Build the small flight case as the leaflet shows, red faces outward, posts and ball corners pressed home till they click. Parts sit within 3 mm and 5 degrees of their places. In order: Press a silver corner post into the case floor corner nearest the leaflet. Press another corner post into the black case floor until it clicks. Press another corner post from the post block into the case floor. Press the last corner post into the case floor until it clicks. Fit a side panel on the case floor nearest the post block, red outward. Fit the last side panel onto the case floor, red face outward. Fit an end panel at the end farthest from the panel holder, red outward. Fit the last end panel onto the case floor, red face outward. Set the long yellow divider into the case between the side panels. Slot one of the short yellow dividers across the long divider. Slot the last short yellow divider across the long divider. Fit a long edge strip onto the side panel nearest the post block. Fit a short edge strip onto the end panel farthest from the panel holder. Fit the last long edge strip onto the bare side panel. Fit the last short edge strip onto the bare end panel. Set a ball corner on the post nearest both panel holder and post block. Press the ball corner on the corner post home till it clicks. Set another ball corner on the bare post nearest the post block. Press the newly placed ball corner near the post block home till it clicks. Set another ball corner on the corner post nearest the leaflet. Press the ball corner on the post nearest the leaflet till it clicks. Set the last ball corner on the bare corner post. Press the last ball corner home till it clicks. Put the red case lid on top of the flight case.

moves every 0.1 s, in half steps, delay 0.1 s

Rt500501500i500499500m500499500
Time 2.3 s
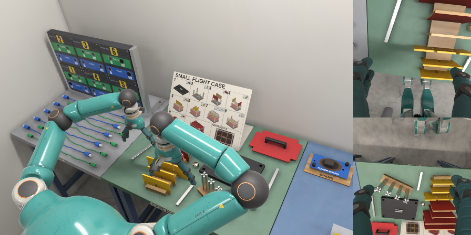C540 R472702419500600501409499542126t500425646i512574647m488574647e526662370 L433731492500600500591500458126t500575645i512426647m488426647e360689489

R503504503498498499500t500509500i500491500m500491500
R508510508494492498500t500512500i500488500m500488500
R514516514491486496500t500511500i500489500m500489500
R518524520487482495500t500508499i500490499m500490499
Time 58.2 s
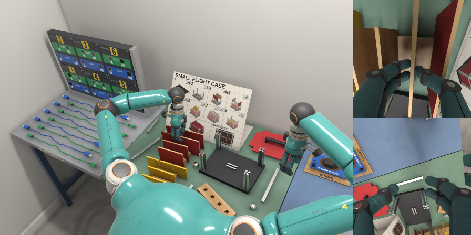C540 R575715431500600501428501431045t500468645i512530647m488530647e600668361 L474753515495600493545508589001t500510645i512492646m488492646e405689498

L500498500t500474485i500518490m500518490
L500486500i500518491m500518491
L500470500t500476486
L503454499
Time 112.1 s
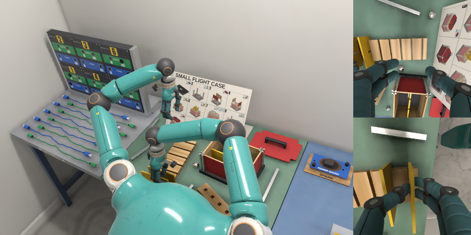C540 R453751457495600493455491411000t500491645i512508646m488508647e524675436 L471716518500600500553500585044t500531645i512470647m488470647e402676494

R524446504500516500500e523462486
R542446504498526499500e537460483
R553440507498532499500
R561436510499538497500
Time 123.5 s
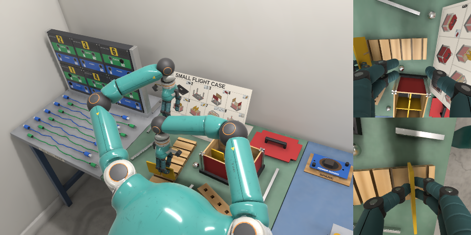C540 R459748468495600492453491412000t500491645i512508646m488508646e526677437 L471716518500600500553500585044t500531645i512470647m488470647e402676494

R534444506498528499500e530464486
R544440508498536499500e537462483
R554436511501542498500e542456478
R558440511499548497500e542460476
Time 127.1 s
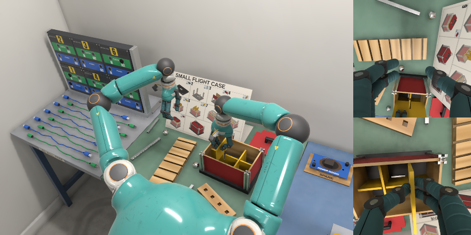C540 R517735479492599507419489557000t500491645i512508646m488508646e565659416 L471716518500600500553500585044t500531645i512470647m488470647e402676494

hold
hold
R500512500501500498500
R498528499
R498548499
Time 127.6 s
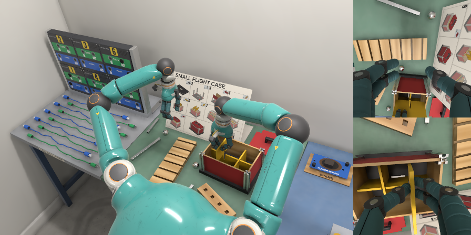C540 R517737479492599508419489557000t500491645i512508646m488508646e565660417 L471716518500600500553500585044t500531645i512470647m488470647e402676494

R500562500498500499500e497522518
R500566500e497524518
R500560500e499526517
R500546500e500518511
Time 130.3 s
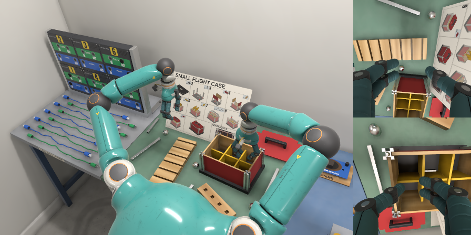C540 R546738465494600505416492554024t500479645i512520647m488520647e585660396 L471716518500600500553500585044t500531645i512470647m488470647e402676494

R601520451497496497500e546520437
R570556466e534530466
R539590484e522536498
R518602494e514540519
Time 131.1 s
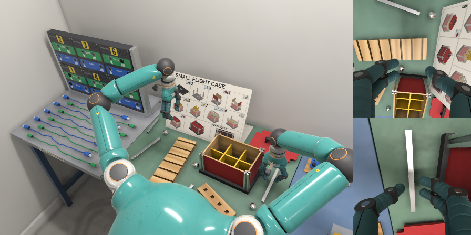C540 R566764456495600504415494553024t500479645i512520647m488520647e594672392 L471716518500600500553500585044t500531645i512470647m488470647e402676493

hold
hold
hold
R498512499
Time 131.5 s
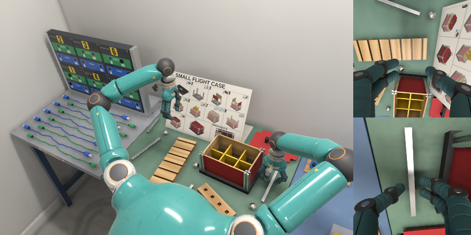C540 R566765456495600504415494553024t500479645i512520647m488520647e594672392 L471716518500600500553500585044t500531645i512470647m488470647e402676494

R498526499500498500500
R500532500
R502528501
R500518500
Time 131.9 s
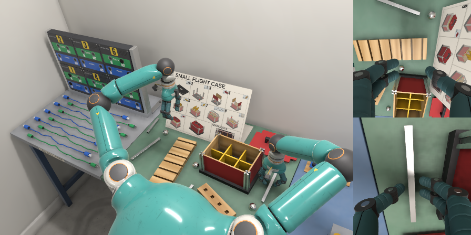C540 R566771456495600504415494552024t500479645i512520647m488520647e595675394 L471716518500600500553500585044t500531645i512470647m488470647e402676494

hold
hold
hold
Rt500505500i500495500m500495500
hold
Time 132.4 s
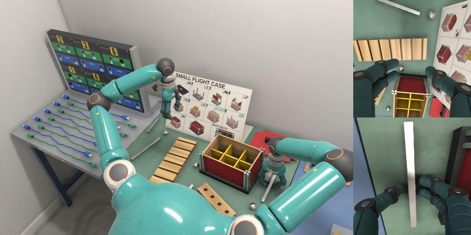C540 R566772456495600504415494552022t500480645i512519647m488519647e595676395 L471716518500600500553500585044t500531645i512470647m488470647e402676494

Rt500505500i500495500m500495500
Rt500505500i500495500m500495500
Rt500505500i500495500m500495500
Rt500505500i500495500m500495500
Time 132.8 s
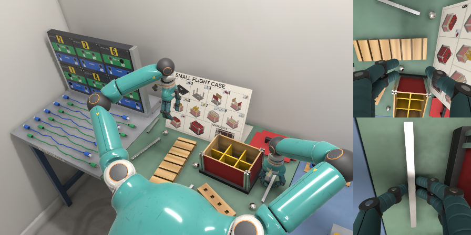C540 R566772456495600504415494552010t500486646i512513647m488513647e595676395 L471716518500600500553500585044t500531645i512470647m488470647e402676494

Rt500499500i500499500m500497500
Rt500509496i500493497m500492497
Rt500519490i500485493m500485493
Rt500527485i500480490m500480490
R500494500t500525486
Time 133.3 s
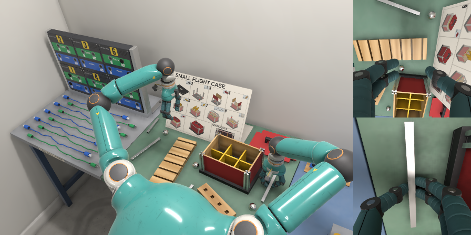C540 R566772456495600504415494552007t500488645i512511646m488511647e595676395 L471716518500600500553500585044t500531645i512470647m488470647e402676494

R500480500
R500462500
R500442500e497472481
R500422500e496464474
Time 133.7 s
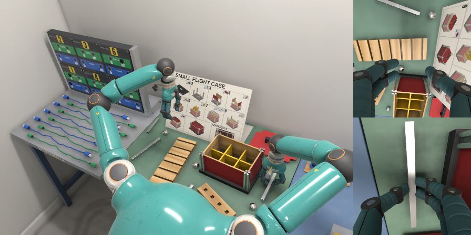C540 R566766456495600504415494552006t500488645i512511646m488511647e595672392 L471716518500600500553500585044t500531645i512470647m488470647e402676494

R500400500e492460473
R493390501498492499500e490458472
R479392504498480499500e484462487
R462418508498466499500e481470505
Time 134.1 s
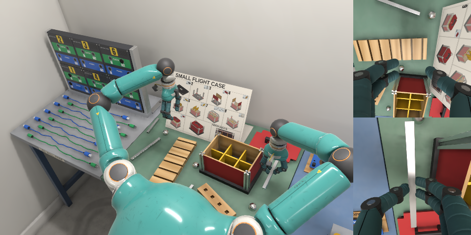C540 R565744456496600504412494548006t500488645i512511646m488511647e592663386 L471716518500600500553500585044t500531645i512470647m488470647e402676494

R447454513499452497500e477480523
R437480515499442497500
R433494515497440497500
R433498515496440498500
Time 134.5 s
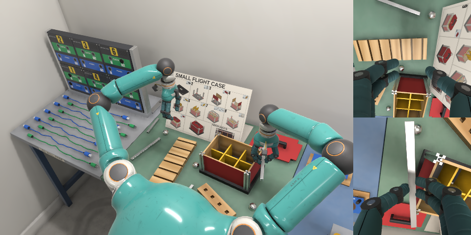C540 R553735458497600501401497512006t500488644i512511646m488511647e587661394 L471716518500600500553500585044t500531645i512470647m488470647e402676494

R433500515498440499500e470500546
R435502516498440499500e468500545
R433500515497438501500e467504547
R434502514497438501500e467508547
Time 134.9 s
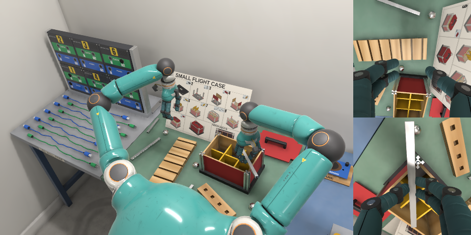C540 R538735462498600498406498466006t500488644i512511646m488511647e580661404 L471716518500600500553500585044t500531645i512470647m488470647e402676494

R436506514497440501500e466510546
R438508513497444501500e464512546
R445510512497452501500e467512538
R459508509497462501500
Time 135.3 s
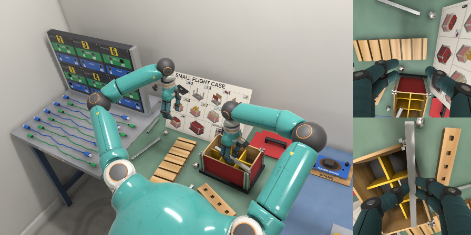C540 R524736465500600495430496429006t500488644i512511646m488511647e572664414 L471716518500600500553500585044t500531645i512470647m488470647e402676494

R474506506499476502500
R486502503499486502500
hold
hold
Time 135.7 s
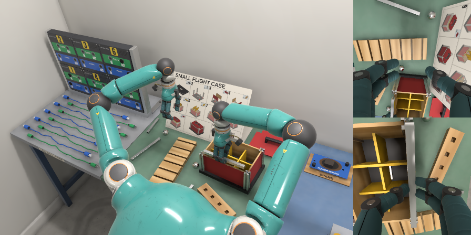C540 R519737466500600494443495418006t500488644i512511646m488511647e570665417 L471716518500600500553500585044t500531645i512470647m488470647e402676494

hold
R502508501
R504514500499500502500t500523488i500480491m500480490
R504516500
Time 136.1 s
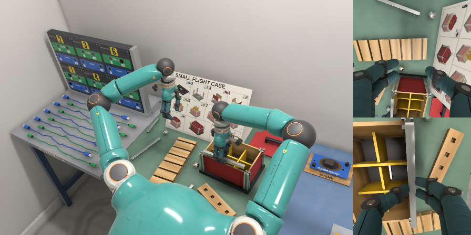C540 R519738466500600494443494418006t500488644i512511646m488511647e571666417 L471716518500600500553500585044t500531645i512470647m488470647e402676494

R502516501
R497514501
R497510503501498503500
R497508501502500505500
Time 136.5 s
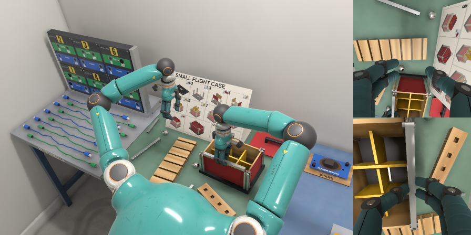C540 R519742466499600493444494418006t500488644i512511646m488511647e572668418 L471716518500600500553500585044t500531645i512470647m488470647e402676494

R500508500504500506500
R500512500505500504500
R500514500
R500510500
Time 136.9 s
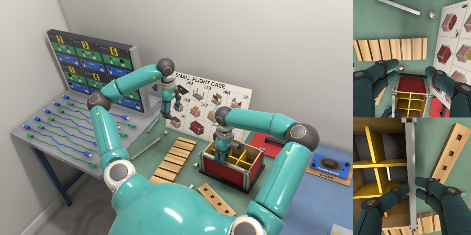C540 R519744466495600496444494417006t500488644i512511646m488511646e574670417 L471716518500600500553500585044t500531645i512470647m488470647e402676494

hold
hold
hold
R500502500t500512495i500489496m500489496
Rt500501500i500499500m500499500
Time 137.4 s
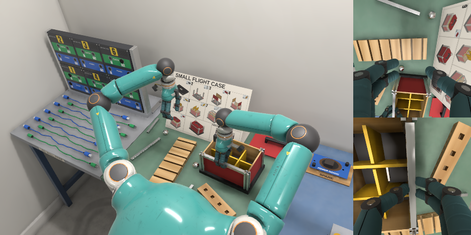C540 R519745466495600496444494417006t500488645i512511646m488511646e574670417 L471716518500600500553500585044t500531645i512470647m488470647e402676494

Rt500499500i500501500m500501500
R500500500t500498500i500503500m500503500
Rt500497499i500504499m500504499
R500496500t500493500i500507500m500508500e496492498
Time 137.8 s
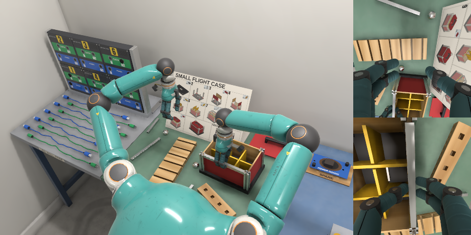C540 R519745466495600496444494417011t500486645i512514647m488513647e574670417 L471716518500600500553500585044t500531645i512470647m488470647e402676494

R500486500t500493500i500506500m500506500e498488495
R498474499t500496500e498488495
R493468497500508500500e494482493
R481466494501520498500t500500501
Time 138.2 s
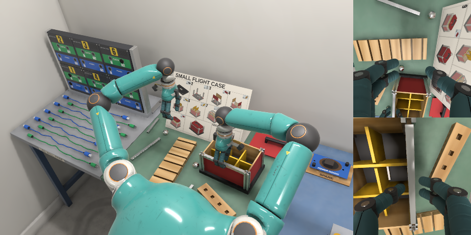C540 R518741466495600496443494418023t500479645i512520647m488520647e573667416 L471716518500600500553500585044t500531645i512470647m488470647e402676494

R466480488501536498500
R451494482499550497500
R445500477498558499500e464468504
R440500477500562500500e455462503
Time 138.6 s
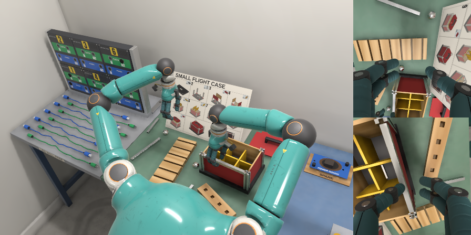C540 R510737463496600497421495439024t500479646i512520647m488520647e567661417 L471716518500600500553500585044t500531645i512470647m488470647e402676494

R440500477501564498500
R440502477501566498500
R440508477500566500500
R440518477500564500500e458490513
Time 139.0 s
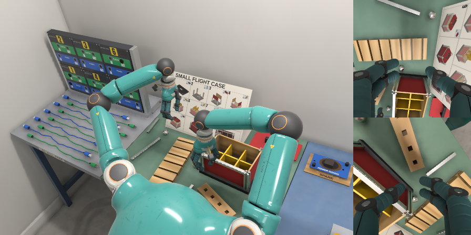C540 R497738458496600500401496484024t500479646i512520647m488520647e556654418 L471716518500600500553500585044t500531645i512470647m488470647e402676494

R444534479500560500500e464508524
R446552480501558503500e462518530
R451570482501554503500e452516528
R456582482499548502500e441516527
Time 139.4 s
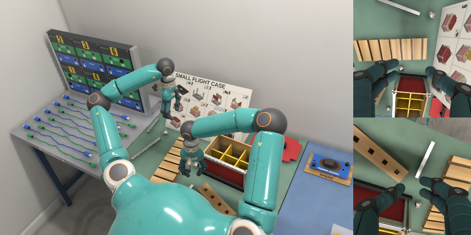C540 R484747453496600502404495529024t500479646i512520647m488520647e546657424 L471716518500600500553500585044t500531645i512470647m488470647e402676494

R461576484499540502500e442514524
R470564490502534501500
R480548492502524501500
R487528495501514503500
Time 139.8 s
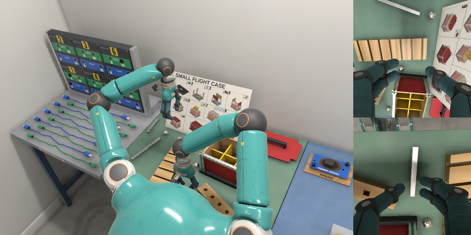C540 R476763450496600503417495555024t500479646i512520647m488520647e534660428 L471716518500600500553500585044t500531645i512470647m488470647e402676494

R494512498499508502500
R498502499500502500500
R500500500
hold
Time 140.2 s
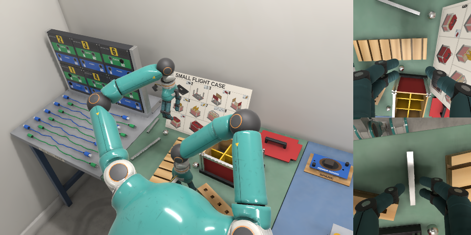C540 R475766449496600503419494559024t500479646i512520647m488520647e533660429 L471716518500600500553500585044t500531645i512470647m488470647e402676494

R500502500
R499512502
R499526502
R500532500
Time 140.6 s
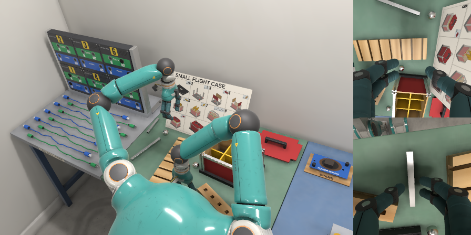C540 R475769450495600503419494559024t500479646i512520647m488520647e532662430 L471716518500600500553500585044t500531645i512470647m488470647e402676494

R500528500e486510507
R500518500
hold
hold
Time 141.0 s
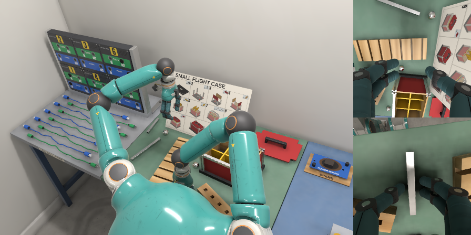C540 R475772450496600503419495559023t500480646i512520647m488520647e530663431 L471716518500600500553500585044t500531645i512470647m488470647e402676493

Rt500499500
Rt500505500i500496500m500495500
Ri500495500
Rt500505500i500495500m500494500
Rt500505500i500495500m500494500
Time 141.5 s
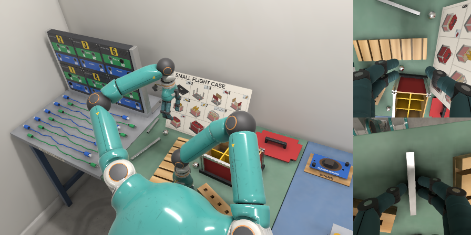C540 R475772450496600503419495559015t500484646i512516647m488515647e530663431 L471716518500600500553500585044t500531645i512470647m488470647e402676493

Rt500505500i500495500m500494500
Rt500505500i500495500m500494500
Rt500500499i500494500m500499500
Rt500506497i500496498m500495497
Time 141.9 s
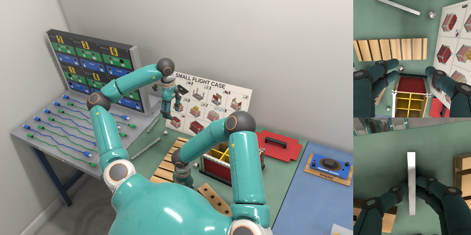C540 R475772450496600503419494559009t500486646i512512648m488512648e530663431 L471716518500600500553500585044t500531645i512470647m488470647e402676493

Rt500516492i500489494m500488494
Rt500525487i500483491m500481491
R500498500t500526486i500481491m500480491
R502486501
R504470502m500480490
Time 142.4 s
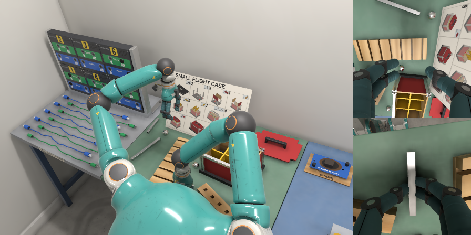C540 R475772450496600503419495559006t500488645i512511646m488511646e531663431 L471716518500600500553500585044t500531645i512470647m488470647e402676494

R518454503
R534438508
R552420511497500501500e565464464
R564406513e589474459
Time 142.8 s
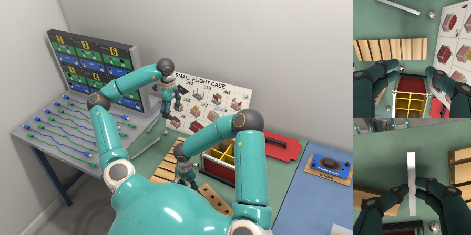C540 R481761451495600503419494559006t500488645i512511646m488511646e541657425 L471716518500600500553500585044t500531645i512470647m488470647e402676494

R574402515e602490458
R582408517497498501500e593490452
R596428520e583494450
R607450523497500501500e579504451
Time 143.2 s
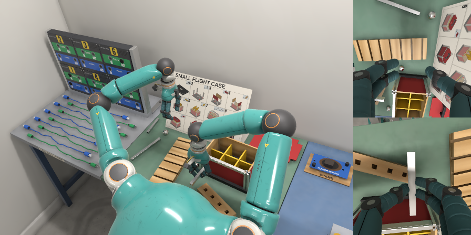C540 R498740454494600502419494558006t500488645i512511646m488511646e562654414 L471716518500600500553500585044t500531645i512470647m488470647e402676493

R617476525496500500500e574518457
R621494526496498500500e568526461
R624504525497498501500e563530463
R619508526e555530467
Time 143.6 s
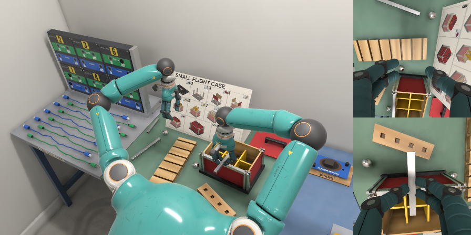C540 R524735460493600500418494557006t500488645i512511646m488511646e578660405 L471716518500600500553500585044t500531645i512470647m488470647e402676494

R609508524497500501500e541526474
R596510520
R566508514
R540504508
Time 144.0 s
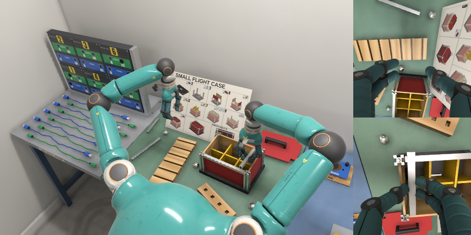C540 R547737464491600498418494557006t500488645i512511646m488511646e586665400 L471716518500600500553500585044t500531645i512470647m488470647e402676494

R518502503
hold
hold
hold
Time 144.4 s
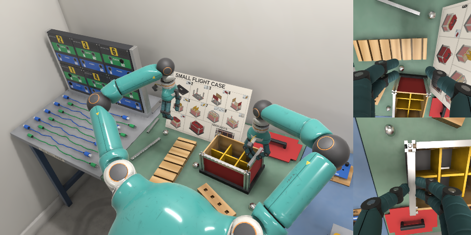C540 R550737465492600498418494557006t500488645i512511646m488511646e587666400 L471716518500600500553500585044t500531645i512470647m488470647e402676494

hold
R498506499500498500500
R498512499500496500500
R498516499500496500500
R500516500
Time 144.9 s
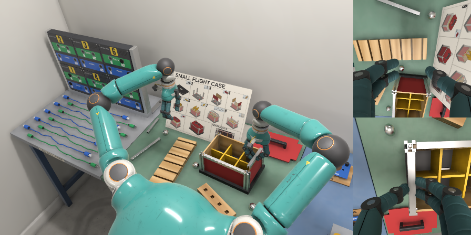C540 R550739465492600498417494556006t500488645i512511646m488511646e587667400 L471716518500600500553500585044t500531645i512470647m488470647e402676494

R502514501
R501510503503500499500
R501508503
R502506501503500497500
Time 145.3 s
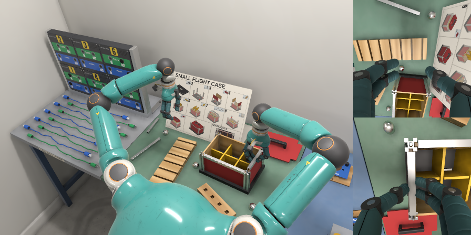C540 R550742465492600499417494555006t500488645i512511646m488511646e587668400 L471716518500600500553500585044t500531645i512470647m488470647e402676494

R500506500506500496500
R498506499509500495500
R498510499
R498512499503500499500e498496499
